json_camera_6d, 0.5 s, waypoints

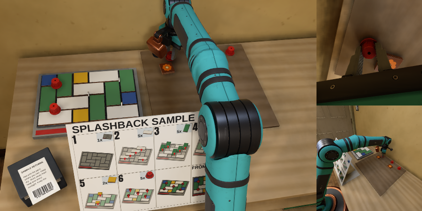R 49 -205 1211, -7 59 80, 72 59 -37, 25. Base. Camera 884, 6 -59 -81
{"arm": {"position": [0.049, -0.205, 1.211], "rotation": [0.691, -0.553, 0.464, 0.719, 0.587, -0.372], "gripper": 0.025}, "base": [0.000, 0.000, 0.000]}

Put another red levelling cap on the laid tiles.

{"arm": {"position": [0.051, -0.238, 1.163], "rotation": [0.692, -0.554, 0.463, 0.719, 0.587, -0.371], "gripper": 0.016}, "base": [0.000, 0.000, 0.000]}
